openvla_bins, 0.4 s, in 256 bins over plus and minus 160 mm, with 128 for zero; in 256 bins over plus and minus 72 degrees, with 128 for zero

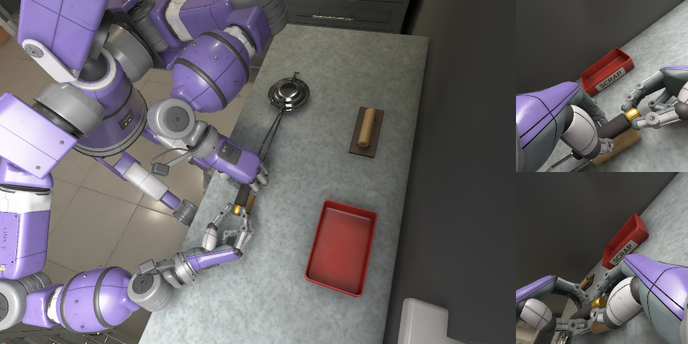R -46 85 607, 32 -87 38, 95 30 -12, 14, tips 17 31 124, 24 60 125, 6 60 125, -10 42 56. L -25 33 623, 16 44 89, -93 -23 28, 19, tips 16 -28 124, 21 -62 125, 4 -62 125, -13 -61 121. Base. Camera 633, -16 -44 -89

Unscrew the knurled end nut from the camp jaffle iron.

128 126 128 127 129 127 0 128 128 128 128 128 128 128 128 128 128 128 128 128 128 128 128 128 128 10 128 128 128 128 128 128 128 128 128 128 128 128 128 128 128
